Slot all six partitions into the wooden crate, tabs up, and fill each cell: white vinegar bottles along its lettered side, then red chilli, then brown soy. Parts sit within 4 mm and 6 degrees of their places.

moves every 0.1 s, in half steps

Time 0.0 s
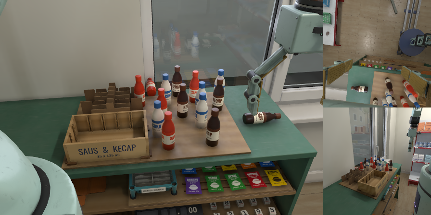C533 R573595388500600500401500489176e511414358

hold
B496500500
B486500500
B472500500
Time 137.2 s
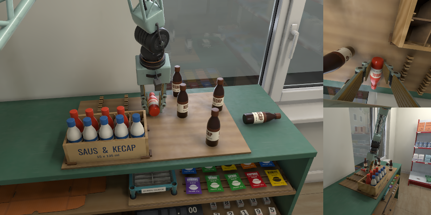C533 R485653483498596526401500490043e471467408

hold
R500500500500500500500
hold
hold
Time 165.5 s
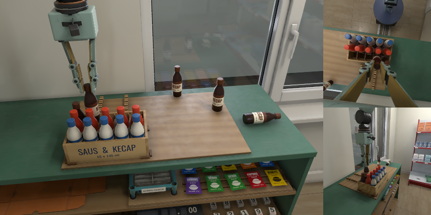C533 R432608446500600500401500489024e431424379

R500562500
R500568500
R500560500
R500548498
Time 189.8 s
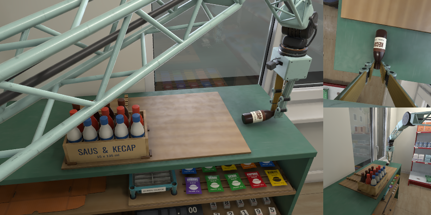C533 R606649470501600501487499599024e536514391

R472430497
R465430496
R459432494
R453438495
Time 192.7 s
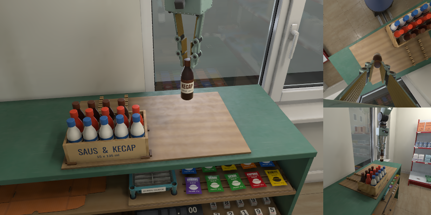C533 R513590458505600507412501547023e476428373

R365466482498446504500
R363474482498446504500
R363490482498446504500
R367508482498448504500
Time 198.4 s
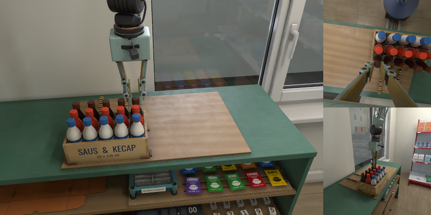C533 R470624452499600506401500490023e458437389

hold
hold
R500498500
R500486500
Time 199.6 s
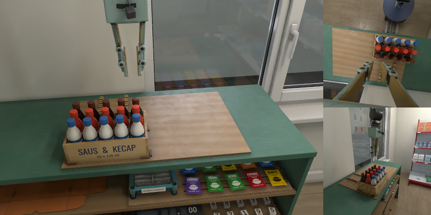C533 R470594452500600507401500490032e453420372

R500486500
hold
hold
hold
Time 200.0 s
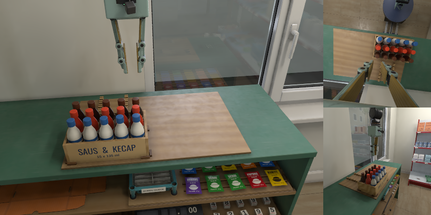C533 R470592452499600507401500490032e453419371

hold
hold
hold
hold
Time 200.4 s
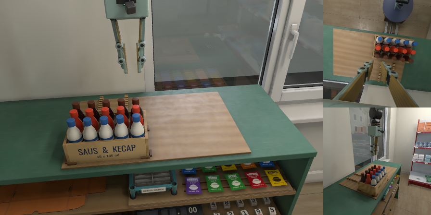C533 R470592452499600506401500490032e453419371

hold
hold
hold
hold
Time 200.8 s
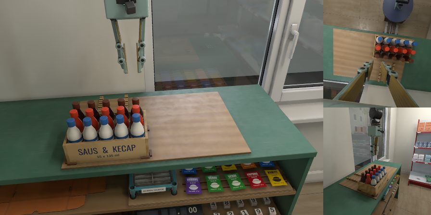C533 R470592452499600506401500490032e453419371

done
